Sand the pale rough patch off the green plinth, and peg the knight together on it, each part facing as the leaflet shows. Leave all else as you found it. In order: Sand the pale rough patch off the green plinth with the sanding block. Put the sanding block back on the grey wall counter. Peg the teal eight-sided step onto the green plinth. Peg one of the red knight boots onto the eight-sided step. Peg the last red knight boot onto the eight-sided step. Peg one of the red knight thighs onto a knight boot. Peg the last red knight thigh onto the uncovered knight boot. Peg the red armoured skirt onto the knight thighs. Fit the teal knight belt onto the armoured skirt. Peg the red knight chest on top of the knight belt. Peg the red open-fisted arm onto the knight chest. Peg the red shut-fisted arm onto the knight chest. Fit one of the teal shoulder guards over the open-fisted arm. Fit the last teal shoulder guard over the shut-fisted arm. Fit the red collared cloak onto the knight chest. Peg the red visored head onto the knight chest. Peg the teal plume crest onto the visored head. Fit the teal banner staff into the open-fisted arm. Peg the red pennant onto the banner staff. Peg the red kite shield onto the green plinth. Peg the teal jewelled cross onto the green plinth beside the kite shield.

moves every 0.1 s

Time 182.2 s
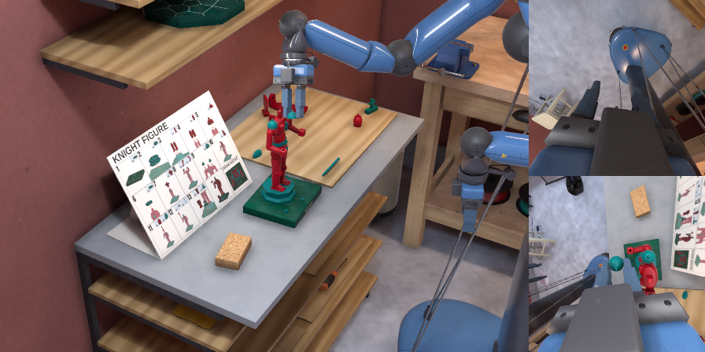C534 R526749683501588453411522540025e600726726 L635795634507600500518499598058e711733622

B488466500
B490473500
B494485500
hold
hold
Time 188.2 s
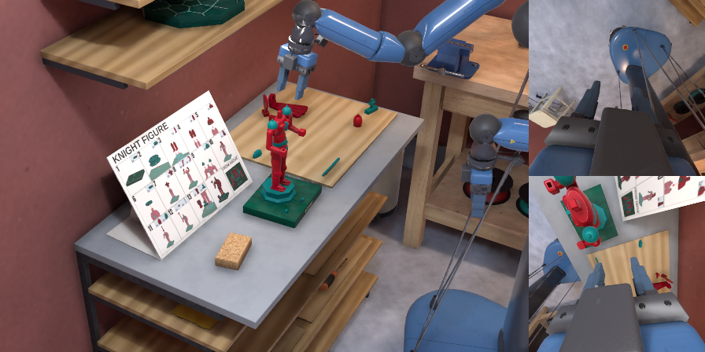C534 R524754723481598499422486560049e606726736 L642795646507600499518500598058e717733633

R504501536499514511500
R504501535498514511500
R504502535498514511504
R504502536499514510500
R504502536499514510500
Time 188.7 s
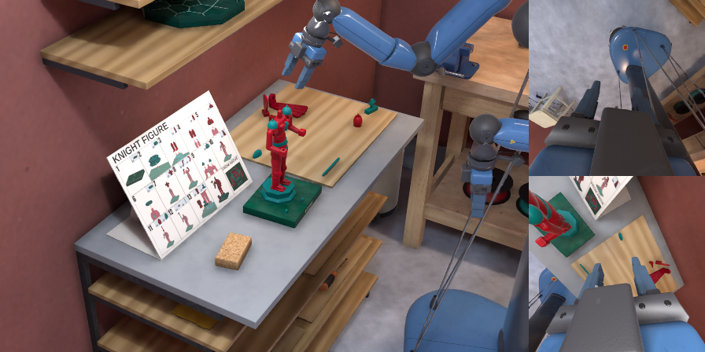C534 R526754743461592504445474579053e617738745 L642795646507600499518500598058e717733633

R503502531498512510500
R503501526499510508500
R502500519500508506500
R501501512500505504500
R501501506
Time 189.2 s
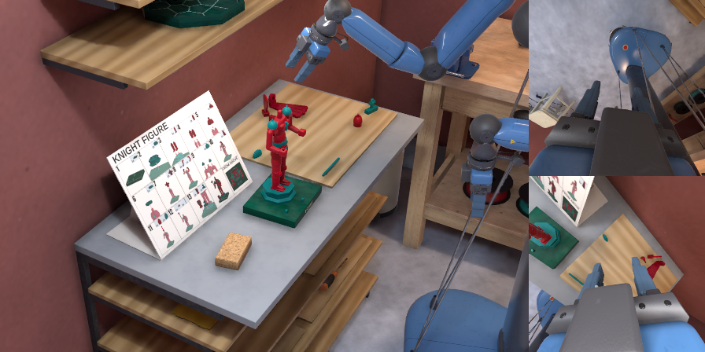C534 R527755754451587509461469587053e625744749 L642795646507600499518500598058e717733633

hold
R500500500500500500500
hold
B500498501
B501492510
B504480527
B507468544
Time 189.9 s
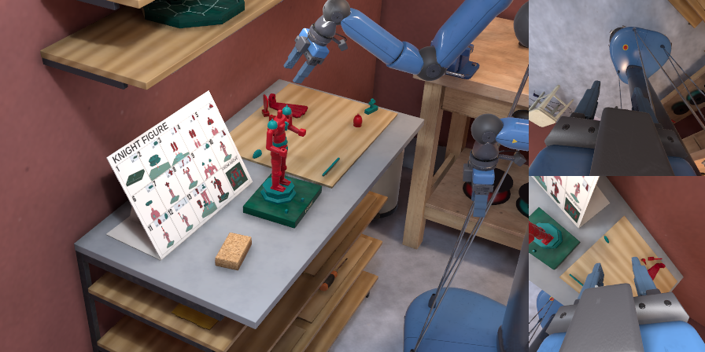C534 R525755751451587507458469585053e623744751 L644795647507600500515499599058e719733638

B509459555
B510457558
R499501504 B509460554
B507469544
B504481528
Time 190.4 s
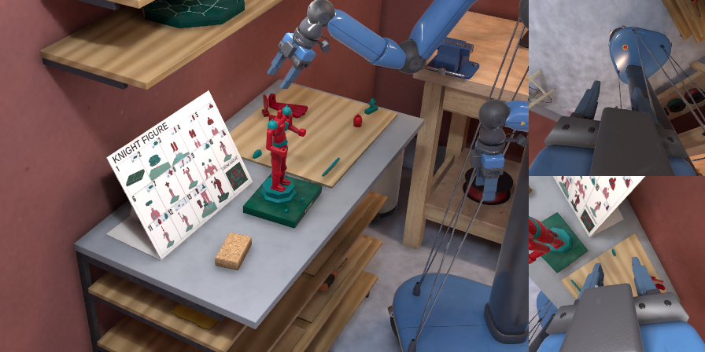C534 R514755743450587496442470575053e611744759 L652795665507600500494501600058e728733669

hold
hold
hold
hold
hold
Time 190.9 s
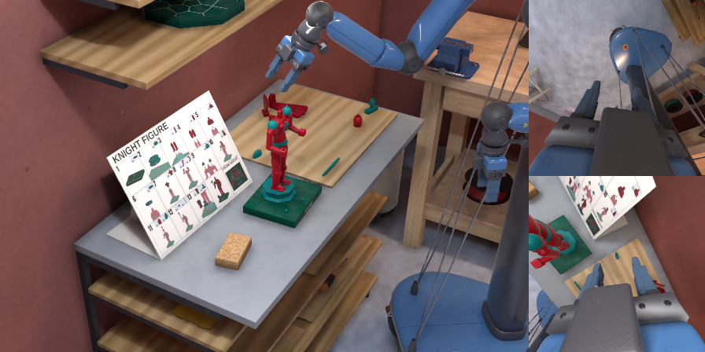C534 R514755737450587496440469574053e610744759 L653795662507600501492499600058e728733671

hold
hold
hold
hold
hold
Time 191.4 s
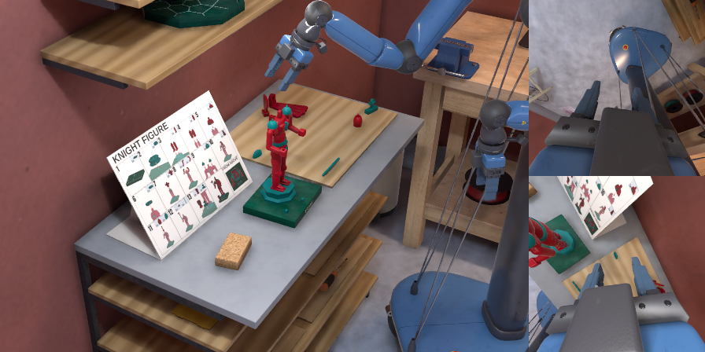C534 R513755739451587496440470574053e610744760 L652795664507600501492500600058e728733671

hold
R500504501e500504500 L500503501e500504500
R500510502e500510500 L500509501e500510500
R500515501e500515500 L500515501e500515500
R499519500e500518500 L500519500e500518500
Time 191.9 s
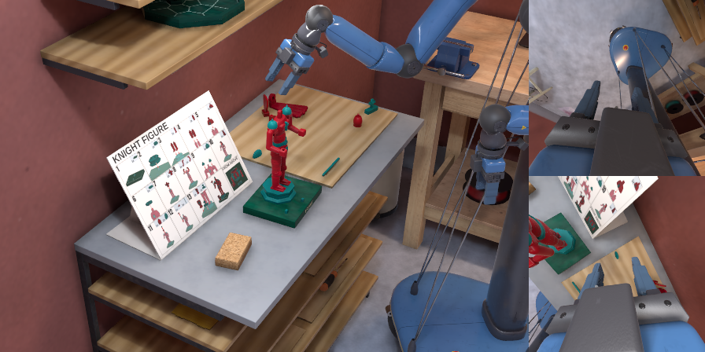C534 R514759739450587496440469574053e610748760 L653799664507600501492500600058e728737671

R500523499e501521500 L500523499e500520500
R501524499e502522500 L500525499e500521500
R500523500e501521500 L500523500e500521500
R500520501e500520500 L500520501e500520500
R500519501e500520500 L500519501e500520500
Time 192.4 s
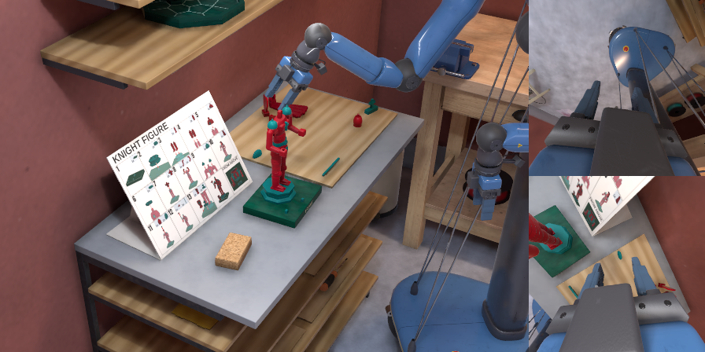C534 R514772739451587496440469574053e610760760 L653812664507600501492500600058e728749671

R500520500e500520500 L500520500e500520500
R500519499e500520500 L500519500e500520500
R500519499e500520500 L500519500e500520500
R500519500e500520500 L500519500e500520500
R500519501e500520500 L500520500e500520500
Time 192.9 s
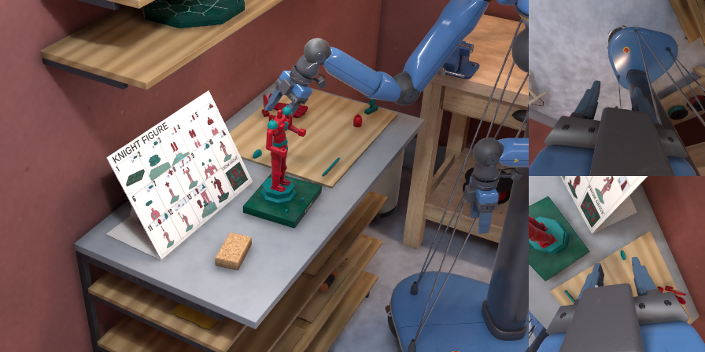C534 R514783739450587496440469574053e610771760 L653823664507600501492500600058e728760671

R500519501e500520500 L500519500e500520500
R500519500e500520500 L500518500e500520500
R500519500e500520500 L500519500e500520500
R500519499e500520500 L500520500e500520500
R500519500e500520500 L500519500e500520500
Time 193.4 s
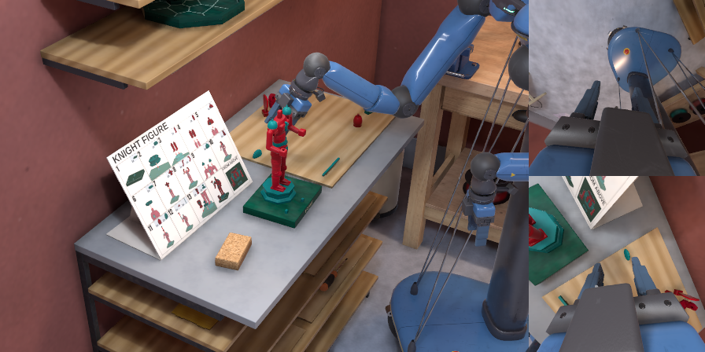C534 R514795739450587496440469574053e610782760 L652834664507600501492500600058e728771671

R500518500e499520500 L500518500e500520500
R500515500e498519500 L500516500e500520500
R501511500e498515499 L500511500e500516500
R501505500e499508500 L500505500e500508500
R500501500
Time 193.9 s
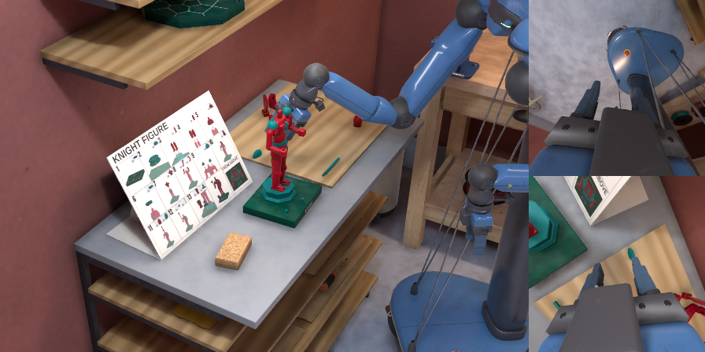C534 R514802739450587496440469574053e609791759 L652842664507600501492500600058e728780671

hold
hold
R500501510499503499500
R499500521498507498500
R498499534497512496500
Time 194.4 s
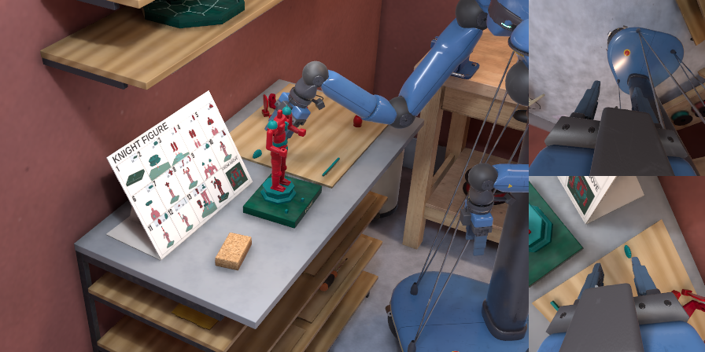C534 R513801743452587497444471578053e609791761 L652842664507600501492500600058e728780671

R498498544497515495500
R498497548496517494500
R498497549496517494500
R498498549496517494500
R498498549496518494500
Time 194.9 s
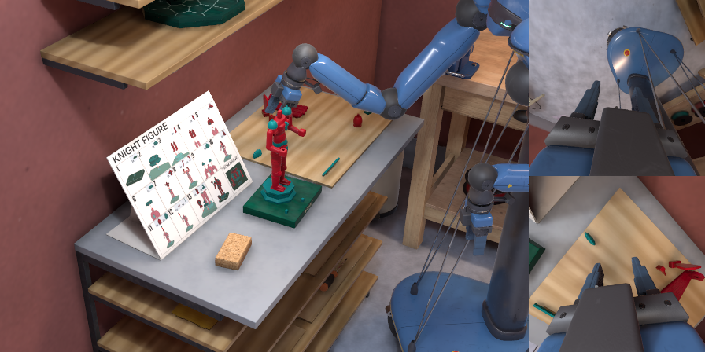C534 R512800770462592504469483593053e603787770 L652842664507600501492500600058e728780671

R498497549496518495500
R498497549496517495500
R499497549496517494500
R499497549497517494500
R498497549497517494500
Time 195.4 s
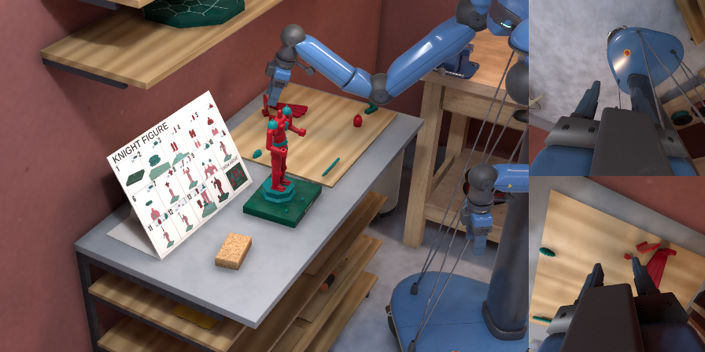C534 R512799797474596507501493600053e596781782 L652842664507600501492500600058e728780671

R498497548496517495500
R499498547496517495500
R499500545496517494500
R498503542496517494500
R498507537497517495500
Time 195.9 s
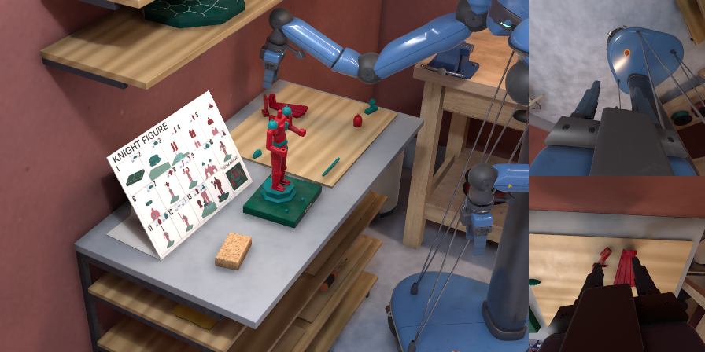C534 R511799823488599505533499594053e588769796 L652842664507600501492500600058e728780671

R499516525497515496500
R499524512497512496500
R499522504499508498500
R499516501
R500509499500501500500
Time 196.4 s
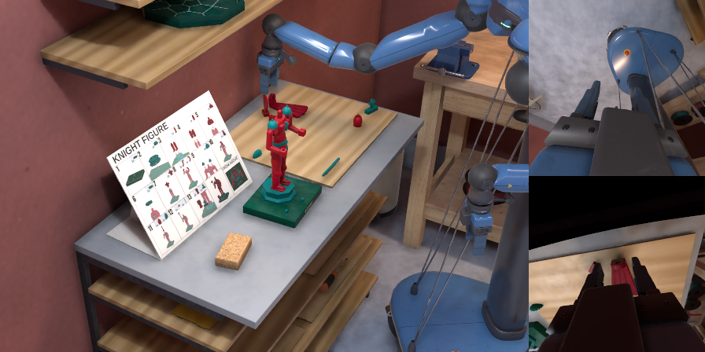C534 R510809830494600503551500586053e587765800 L652842664507600501492500600058e728780671

hold
R500500500
hold
R500501500
R500507500
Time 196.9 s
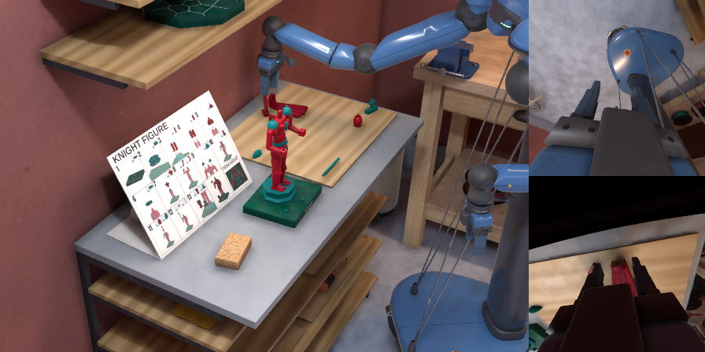C534 R510811830494600503551500586053e587765800 L652842664507600501492500600058e728780671

R501513501
R501518501
R499519501
R499515501
R499510500
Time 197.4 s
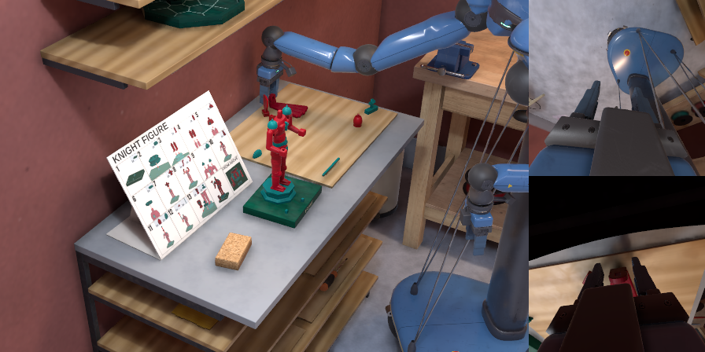C534 R510820831495600503551500586053e587766800 L652842664507600501492500600058e728780671

R500506500
hold
hold
R500499500500499500460
R500499500500499500460
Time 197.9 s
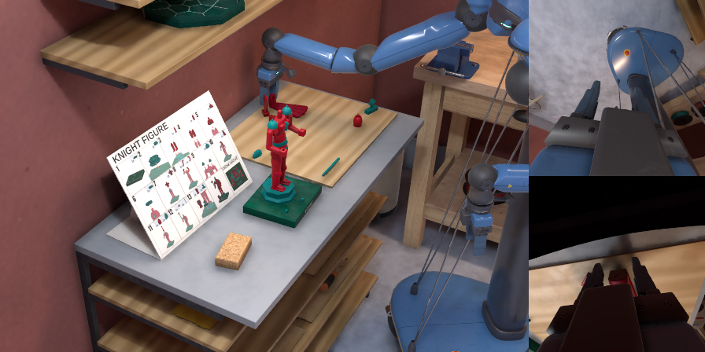C534 R510821831495600503550500587053e587766800 L652842664507600501492500600058e728780671

R500499500500500500460
hold
R500500500500500500460
R500500500500500500466
hold
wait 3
